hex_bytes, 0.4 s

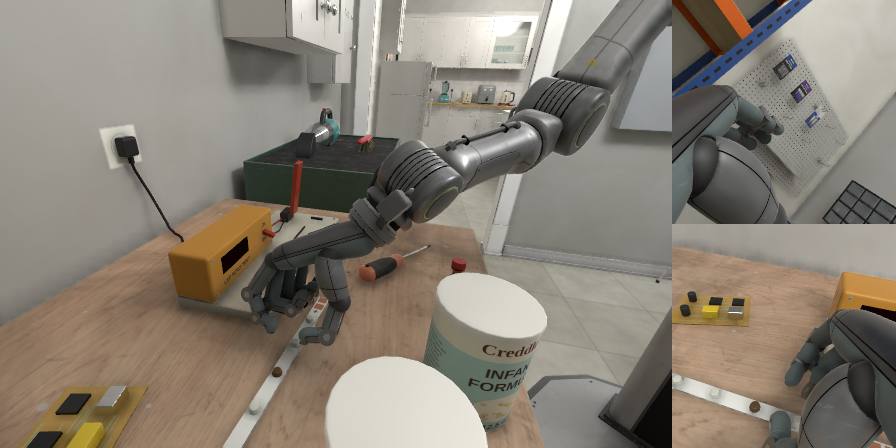R -51 286 281, -18 89 -42, -94 -4 33, 15, tips 20 33 128, 21 79 129, 7 52 88, -12 48 78, -25 46 71. L 483 59 -172, -98 -17 6, -2 42 91, 114, tips 18 13 147, 25 -124 148, 5 -124 149, -15 -125 145, -33 -123 122. Camera 315, 1 42 91, 100 -3 0

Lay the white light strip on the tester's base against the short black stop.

78F8018F47F97BA80EDDD800800800800800800800800800800800800800800800800800800800800800000800800800800800800800800800800800800800800800
